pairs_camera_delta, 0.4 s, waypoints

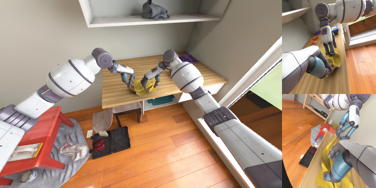R 73 -61 746, -4 67 74, -99 9 -14, 56, tips 21 20 153, 30 96 155, 6 96 155. L -85 -65 667, 4 72 69, -76 47 -45, 0, tips 14 -58 151, 29 -56 153, 6 -76 153. Base. Head 0 46. Camera 1351, 0 -69 -72

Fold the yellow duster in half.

R: position x=+0 y=+16 z=+16 grip=+1 thumb thumb_x=+0 thumb_y=+0 thumb_z=+0 index index_x=+0 index_y=+1 index_z=+1 middle middle_x=+0 middle_y=+0 middle_z=+0 | L: position x=+0 y=+0 z=+0 thumb thumb_x=+8 thumb_y=-8 thumb_z=-2 index index_x=+0 index_y=+5 index_z=-2 middle middle_x=+0 middle_y=+1 middle_z=+0 | base forward=+0 left=+0 turn_left=+0.0 | head pan=+0.1 tilt=+0.0
